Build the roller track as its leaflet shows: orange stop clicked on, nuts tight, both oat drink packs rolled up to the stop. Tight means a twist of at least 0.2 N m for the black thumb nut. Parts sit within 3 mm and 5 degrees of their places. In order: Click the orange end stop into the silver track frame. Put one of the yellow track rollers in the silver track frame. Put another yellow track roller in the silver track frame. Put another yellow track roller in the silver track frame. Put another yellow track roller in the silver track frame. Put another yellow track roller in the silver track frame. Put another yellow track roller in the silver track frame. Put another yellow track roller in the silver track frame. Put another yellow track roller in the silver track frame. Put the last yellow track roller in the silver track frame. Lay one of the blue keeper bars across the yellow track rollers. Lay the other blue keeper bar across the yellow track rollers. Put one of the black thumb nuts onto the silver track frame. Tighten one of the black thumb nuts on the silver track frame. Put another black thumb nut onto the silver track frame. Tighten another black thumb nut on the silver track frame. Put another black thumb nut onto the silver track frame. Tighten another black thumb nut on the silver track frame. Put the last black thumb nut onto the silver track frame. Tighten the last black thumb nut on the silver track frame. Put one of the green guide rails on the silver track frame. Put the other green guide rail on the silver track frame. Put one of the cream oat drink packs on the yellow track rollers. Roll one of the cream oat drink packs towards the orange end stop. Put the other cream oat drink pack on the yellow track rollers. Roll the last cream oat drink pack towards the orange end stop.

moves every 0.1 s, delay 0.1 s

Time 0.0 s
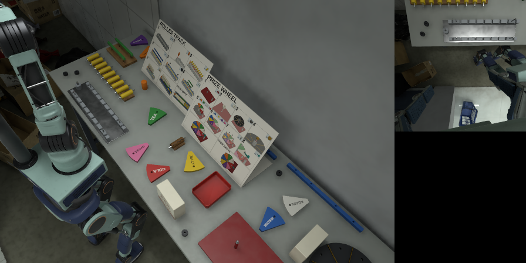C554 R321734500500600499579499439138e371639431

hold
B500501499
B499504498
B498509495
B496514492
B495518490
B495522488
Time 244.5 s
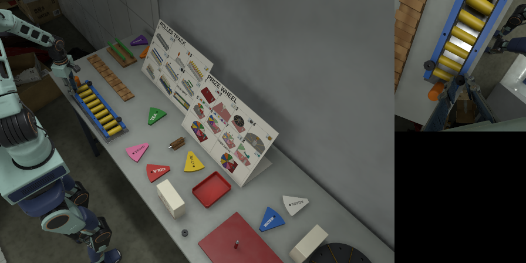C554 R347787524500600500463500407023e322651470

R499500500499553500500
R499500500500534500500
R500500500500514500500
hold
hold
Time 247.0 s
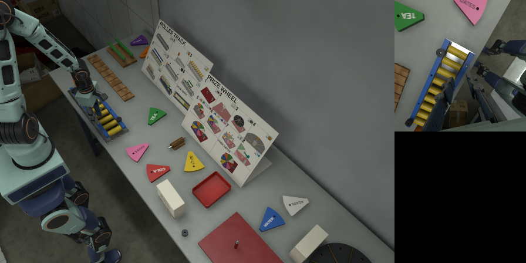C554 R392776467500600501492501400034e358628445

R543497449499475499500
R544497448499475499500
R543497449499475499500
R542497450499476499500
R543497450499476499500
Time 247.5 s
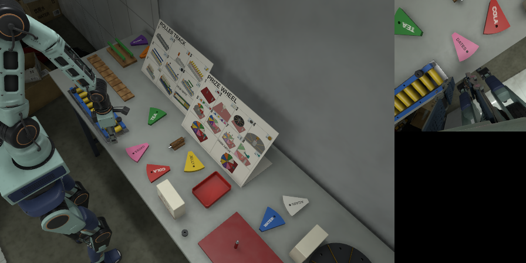C554 R415774439500600502537502407034e375626431

R544497448498475499500
R544497447498475499500e525506484
R544496448499475499500e526507483
R543496448499475499500
R542497449499476499500
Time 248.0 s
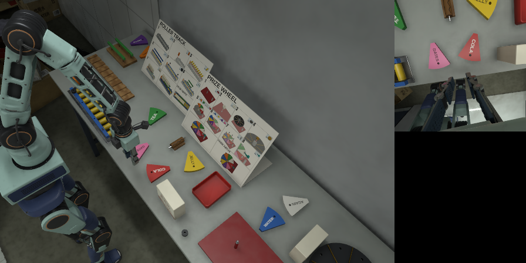C554 R437772411500600501575501434034e389629420

R543497448499476499500
R543497448499475499500
R543498448499475499500
R542499449499475499500
R542500449499476499500
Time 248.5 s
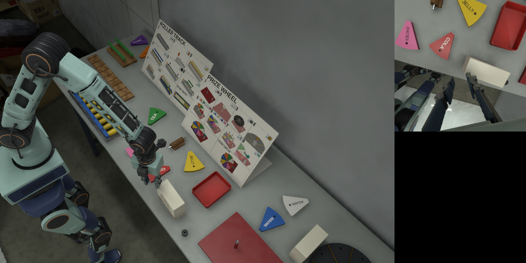C554 R460771383499600500597501475034e404637404

R542501449500476499500
R540507451500477499500
R537515455499478499500e526532472
R533529461499481499500e527538474
R528540467499484499500e526542474
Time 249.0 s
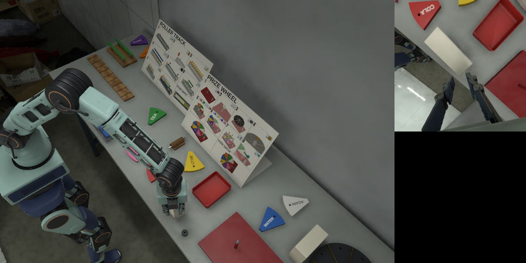C554 R480778357499600500599501516034e418654388

R520538477500489498500e520535480
R512527487500493498500
R505514495
R502506499
hold
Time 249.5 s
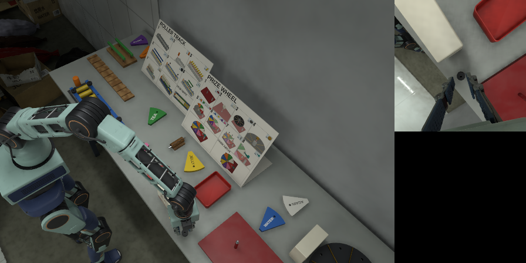C554 R486791350500600501596500528034e425666381

hold
R500507501
R500515500500501500500
R500519500
R500517500
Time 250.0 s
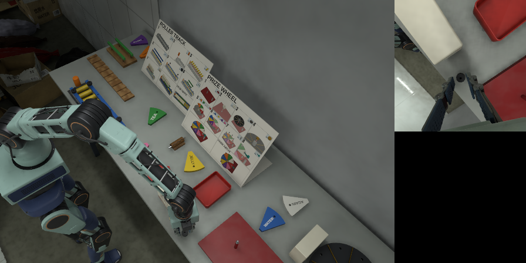C554 R486796350500600500596500527034e426669380

R500509500
hold
hold
R500500500499500500482
hold
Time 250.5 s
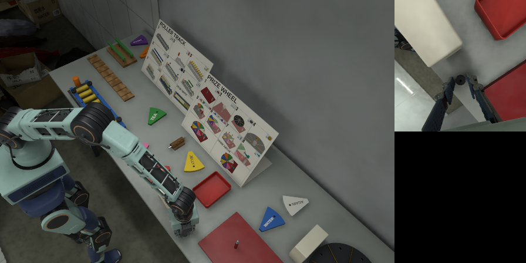C554 R486799350500600500596500527032e427670380

hold
hold
hold
hold
R500500500501500500490
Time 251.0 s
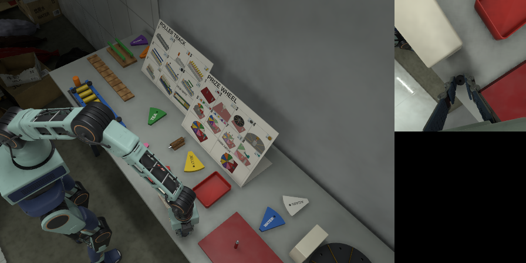C554 R486799350500600500596500527024e427670381

hold
hold
hold
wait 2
R500487500
R499473501
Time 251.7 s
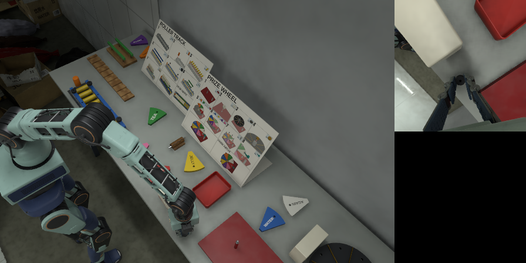C554 R486797350500600500596500527023e426669380

R496462504500498500500
R492459509500495500500
R485456519500489500500
R477457528500484501500
R471470535500480501500
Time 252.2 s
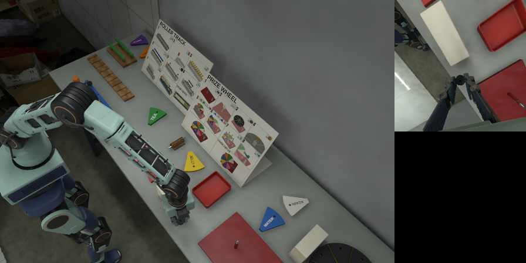C554 R480774358501600500591499541023e415650386

R467485539500477501500
R463495545500474501500
R460499547500472501500e476477518
R459500549500471501500
R459500549500471501500
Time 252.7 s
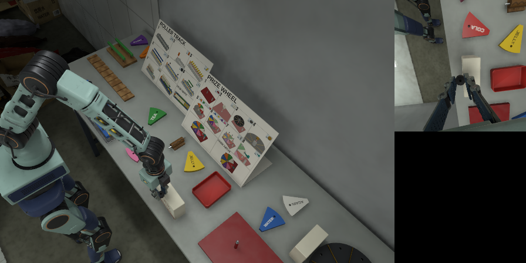C554 R460770382501600499561500579023e400635395

R457503550500470501500
R458505549500471502500e481488503
R458506549500471502500e483491501
R460506547501472501500e486493503
R460506549501472501500e489494508
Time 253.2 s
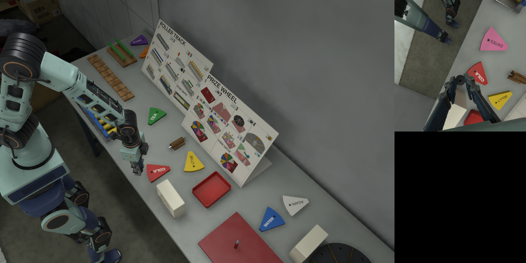C554 R438772409500600499509501600023e389628400

R459506549501471501500e492495511
R459506549501471501500e495497512
R459507550501471500500e497498516
R460506549501472500500e498500521
R459507550500471501500
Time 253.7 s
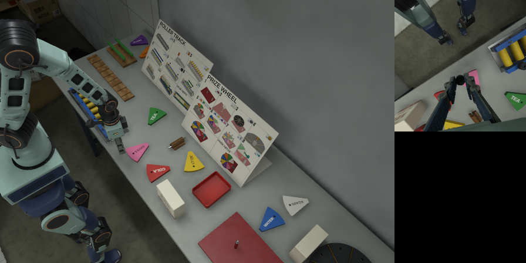C554 R415775437501600500456501590023e386626409

R460506549500471501500
R460506548501472501500
R463506545501475501500
R468506539501478501500
R478508528501484501500
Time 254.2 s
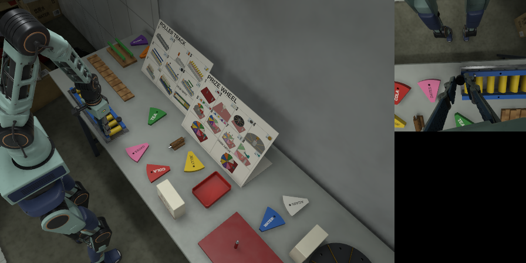C554 R395779461501600499418501557023e386629425

R487509516501491501500
R495506508501496500500
hold
R500500500500500500500
hold
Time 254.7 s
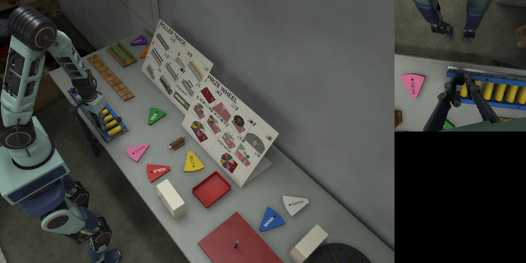C554 R391781466500600500413500550023e388630429

hold
R500504500
R500509500
R500510500
R500509500
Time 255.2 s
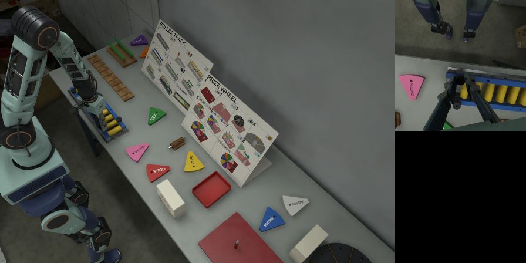C554 R391784466500600500413500550023e389632432

hold
hold
R499501500500525500500
R498501500500549500500
R498501500500559500500
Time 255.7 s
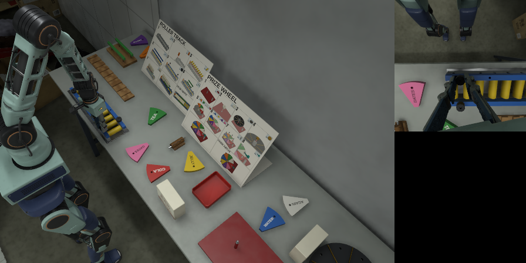C554 R391785466500600500435500576023e387632435

R499501501501561500500e483498513
R499501501501560500500
R499501501501561500500
R499501501501561500500
R499501501501561500500
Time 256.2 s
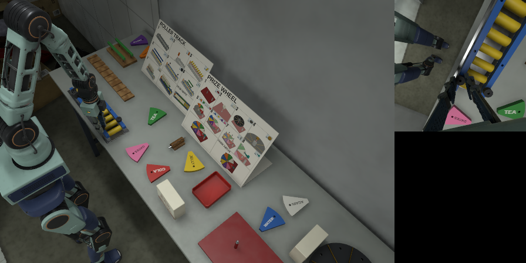C554 R392785466500600500541500591023e380631441

R500501501501560500500
R500501501501560500500
R500501501500559500500
R500501501500560500500
R501501501500559500500e486501510
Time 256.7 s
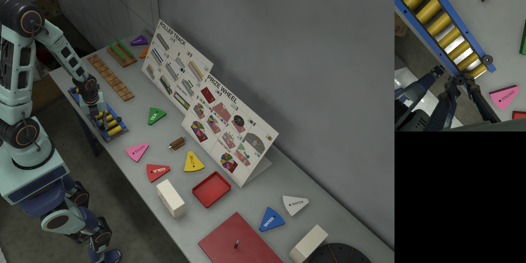C554 R392785466500600500600500504023e374631445

R501501500500561500500
R501501500500560500500
R501501500500561500500
R501501499500560500500
R500501499500561500500
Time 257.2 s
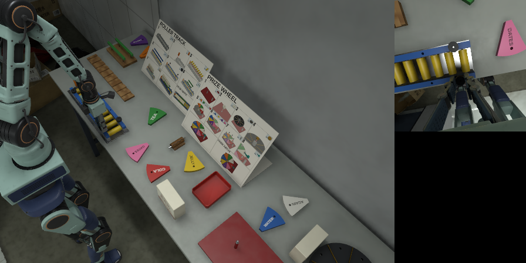C554 R392785466500600500548500412023e367632450

R500501499500561500500e484504513
R500501499500560500500
R500501498500560500500
R499501498500560501500
R499502498500560501500
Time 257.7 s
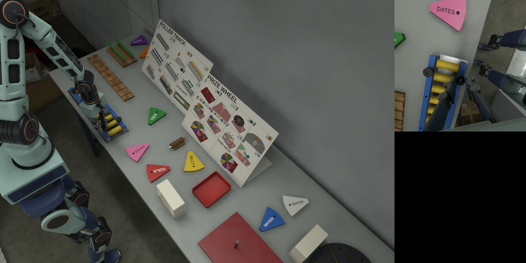C554 R393785465500600500443500418023e359634455

R499502498499561501500e480509514
R498502498499560501500
R498502499499560501500
R498502499499559501500
R498502499499555501500e482511515
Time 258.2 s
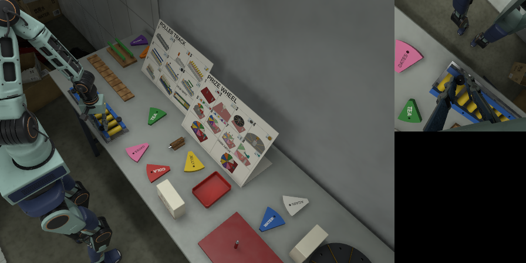C554 R392785465501600500401501516023e349638461

R498502499499536501500
R498502499500513501500
hold
hold
R499501499500498501511
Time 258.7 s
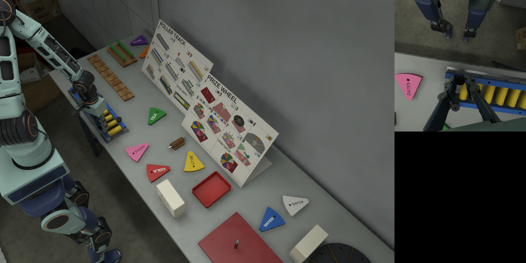C554 R392785465501600500411501546023e346639464

R499501500500492501500
R499500500500472501500
R500499501500452500500
R501500500500443500500e515493491
R501500500500441500500
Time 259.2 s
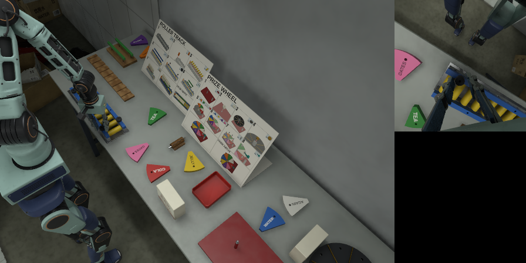C554 R392785465500600500401500486034e351637461

R500500500500441500500
R500499501501441500500
R500500500501442500500
R501500500500441500500
R501500500500441499500
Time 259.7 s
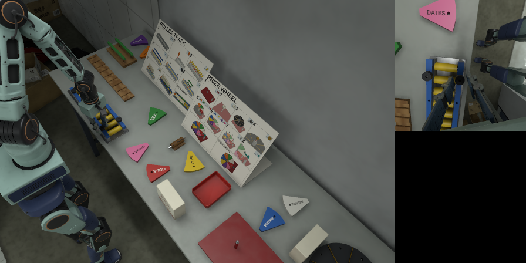C554 R392785465500600500468500405034e361633454

R500500501500440499500
R500500500500441500500
R500500501500441500500
R500500500500442500500
R500500500500441500500
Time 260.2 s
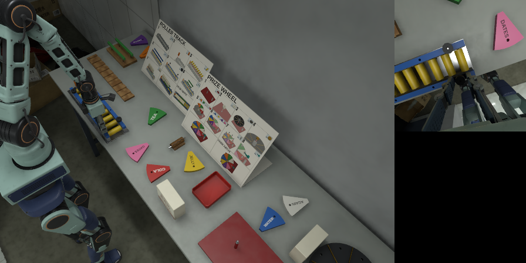C554 R392785466500600500571500430034e369632448

R500500500500442500500
R500500501500441500500
R500500500500440500500
R500499500500442500500e507499494
R499499500500443499500
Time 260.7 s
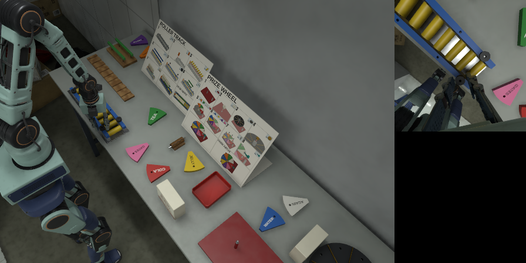C554 R392785466500600500594500533034e375631444

R499500500500442499500
R500501500499441500500
R500500500499442500500
R500500500500440500500
R500500499500441500500
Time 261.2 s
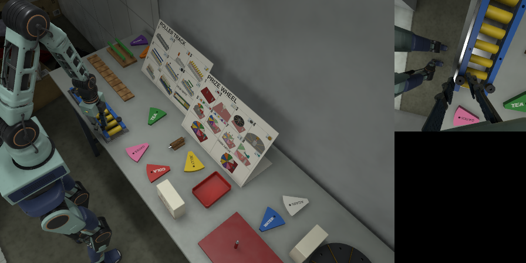C554 R392785466500600500512500599034e381631440

R500500499500442500500
R499500500500441500500
R499500499499440500500
R500500499499441500500
R501500500500441500500
